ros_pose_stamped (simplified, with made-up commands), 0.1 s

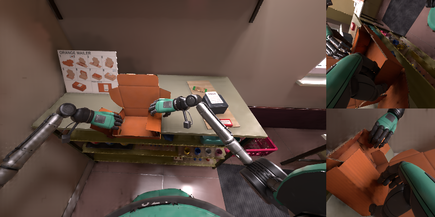R 489 -34 89, 37 21 -91, 9 96 26, 49, tips 15 14 124, 21 76 125, 4 80 126, -13 80 121, -28 82 109. L 464 205 53, 42 -10 -90, 28 96 2, 0, tips 15 -41 124, 21 -57 124, 4 -51 120, -12 -68 122, -27 -70 110. Base. Head -7 44. Camera 106 -9 549, 68 -9 -73, -12 -99 1
right_pose: {position: {x: 0.4887, y: -0.0342, z: 0.0887}, orientation: {x: 0.069, y: 0.974, z: 0.121, w: 0.179}}
right_gripper: {position: 0.0489}
right_thumb: {thumb_x: 0.0151, thumb_y: 0.0141, thumb_z: 0.1242}
right_index: {index_x: 0.0208, index_y: 0.0763, index_z: 0.1250}
right_middle: {middle_x: 0.0039, middle_y: 0.0798, middle_z: 0.1256}
right_ring: {ring_x: -0.0126, ring_y: 0.0797, ring_z: 0.1212}
right_little: {little_x: -0.0275, little_y: 0.0822, little_z: 0.1092}
left_pose: {position: {x: 0.4637, y: 0.2048, z: 0.0534}, orientation: {x: 0.141, y: 0.965, z: -0.021, w: 0.219}}
left_gripper: {position: 0.0000}
left_thumb: {thumb_x: 0.0153, thumb_y: -0.0408, thumb_z: 0.1238}
left_index: {index_x: 0.0214, index_y: -0.0574, index_z: 0.1236}
left_middle: {middle_x: 0.0042, middle_y: -0.0508, middle_z: 0.1204}
left_ring: {ring_x: -0.0124, ring_y: -0.0675, ring_z: 0.1216}
left_little: {little_x: -0.0274, little_y: -0.0702, little_z: 0.1095}
base: {forward: 0.0000, left: 0.0000, turn_left: 0.000}
head: {pan: -0.121, tilt: 0.759}

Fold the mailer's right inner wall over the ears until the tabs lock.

right_pose: {position: {x: 0.4888, y: -0.0362, z: 0.0856}, orientation: {x: 0.069, y: 0.975, z: 0.116, w: 0.178}}
right_gripper: {position: 0.0471}
right_thumb: {thumb_x: 0.0155, thumb_y: 0.0146, thumb_z: 0.1247}
right_index: {index_x: 0.0215, index_y: 0.0729, index_z: 0.1248}
right_ring: {ring_x: -0.0126, ring_y: 0.0796, ring_z: 0.1212}
right_little: {little_x: -0.0275, little_y: 0.0821, little_z: 0.1092}
left_pose: {position: {x: 0.4695, y: 0.1921, z: 0.0479}, orientation: {x: 0.089, y: 0.971, z: -0.009, w: 0.220}}
left_thumb: {thumb_x: 0.0159, thumb_y: -0.0542, thumb_z: 0.1182}
left_index: {index_x: 0.0212, index_y: -0.0516, index_z: 0.1216}
left_middle: {middle_x: 0.0052, middle_y: -0.0435, middle_z: 0.1163}
left_ring: {ring_x: -0.0124, ring_y: -0.0681, ring_z: 0.1217}
left_little: {little_x: -0.0275, little_y: -0.0707, little_z: 0.1094}
base: {forward: 0.0001, left: -0.0001, turn_left: -0.001}
